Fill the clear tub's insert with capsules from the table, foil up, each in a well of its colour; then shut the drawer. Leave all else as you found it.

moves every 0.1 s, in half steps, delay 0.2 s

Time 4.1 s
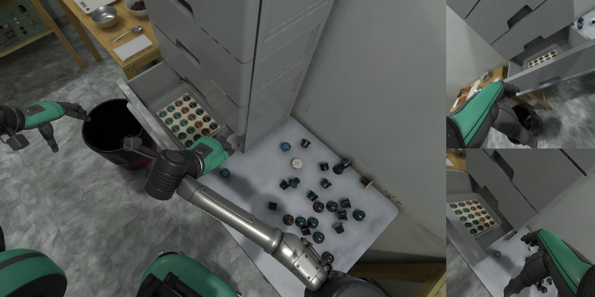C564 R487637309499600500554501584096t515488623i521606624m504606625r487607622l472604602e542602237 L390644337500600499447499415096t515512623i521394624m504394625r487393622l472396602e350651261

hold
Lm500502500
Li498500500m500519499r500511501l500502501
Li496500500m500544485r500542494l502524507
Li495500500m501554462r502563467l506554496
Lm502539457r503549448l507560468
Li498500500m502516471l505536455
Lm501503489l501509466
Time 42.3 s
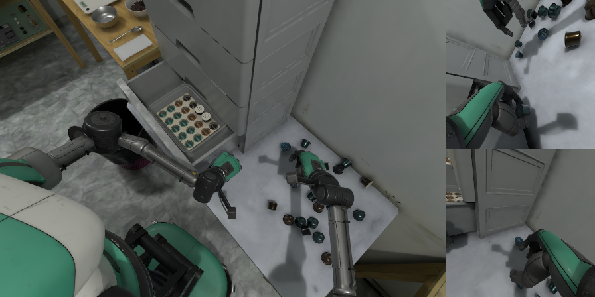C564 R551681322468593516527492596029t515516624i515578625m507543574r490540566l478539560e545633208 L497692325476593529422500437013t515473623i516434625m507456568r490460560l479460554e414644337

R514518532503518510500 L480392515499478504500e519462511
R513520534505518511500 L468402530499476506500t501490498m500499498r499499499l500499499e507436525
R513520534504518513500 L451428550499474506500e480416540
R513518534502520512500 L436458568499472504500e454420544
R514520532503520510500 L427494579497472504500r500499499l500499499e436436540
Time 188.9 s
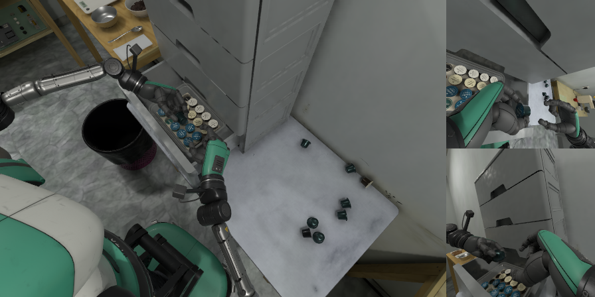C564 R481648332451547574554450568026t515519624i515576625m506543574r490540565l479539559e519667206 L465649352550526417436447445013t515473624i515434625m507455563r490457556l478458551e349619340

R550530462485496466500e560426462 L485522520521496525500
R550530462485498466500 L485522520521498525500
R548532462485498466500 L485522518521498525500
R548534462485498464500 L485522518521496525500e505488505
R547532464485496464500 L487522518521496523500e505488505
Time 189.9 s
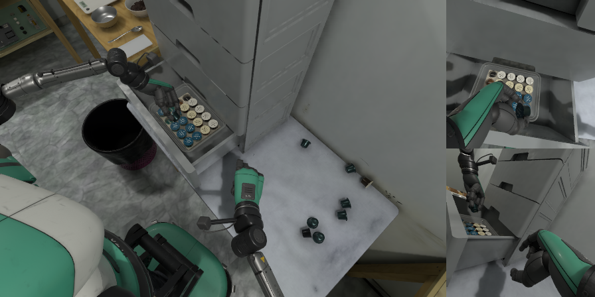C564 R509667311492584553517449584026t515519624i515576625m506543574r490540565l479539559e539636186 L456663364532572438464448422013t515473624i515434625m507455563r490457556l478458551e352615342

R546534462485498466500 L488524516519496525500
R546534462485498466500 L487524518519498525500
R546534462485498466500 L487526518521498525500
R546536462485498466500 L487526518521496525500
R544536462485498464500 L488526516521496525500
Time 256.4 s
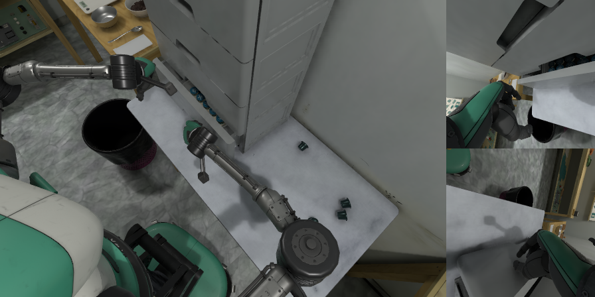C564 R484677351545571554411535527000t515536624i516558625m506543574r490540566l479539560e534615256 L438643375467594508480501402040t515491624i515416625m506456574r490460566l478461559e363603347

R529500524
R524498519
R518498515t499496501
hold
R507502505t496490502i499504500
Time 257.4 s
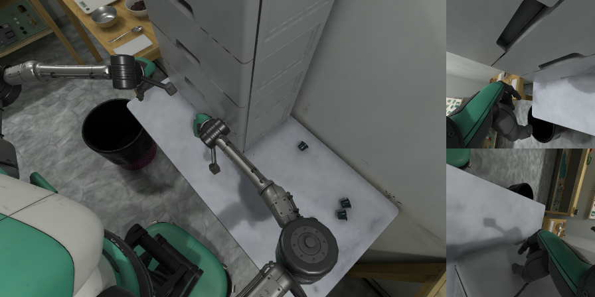C564 R491677357545571555411535528017t515524625i515569625m506543574r490540566l479539560e533614257 L438643375467594507480501402040t515491624i515416625m506456574r490460566l478461559e363603347

R433480446t502501500
R436480451t503512502
R449484461t502513502
R471492476
hold
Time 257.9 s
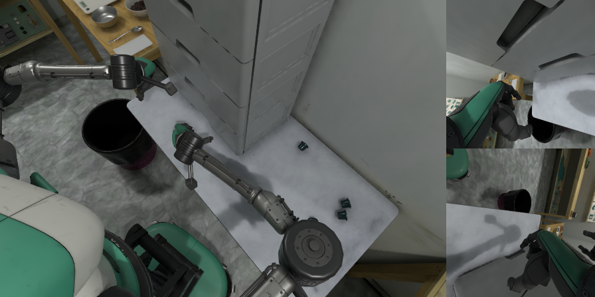C564 R475672345545571555411535528044t514505624i515584625m506543574r490540566l479539560e534612256 L438643375467594508480501402040t515491624i515416625m506456574r490460566l478461559e363603347

hold
R500500500
hold
hold
hold
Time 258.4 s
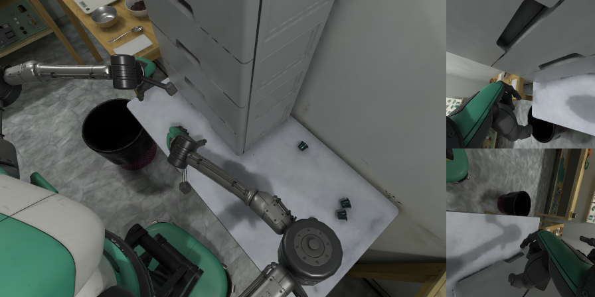C564 R473671343545571554411535528040t515509624i515584625m506543574r490540566l479539560e534612257 L438643375467594507480501402040t515491624i515416625m506456574r490460566l478461559e363603347

hold
hold
hold
hold
hold
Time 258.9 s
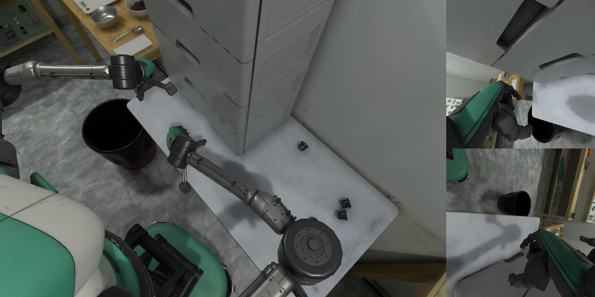C564 R473671343545571554411535528040t515509624i515584625m506543574r490540566l479539560e534612257 L438643375467594507480501402040t515491624i515416625m506456574r490460566l478461559e363603347

done
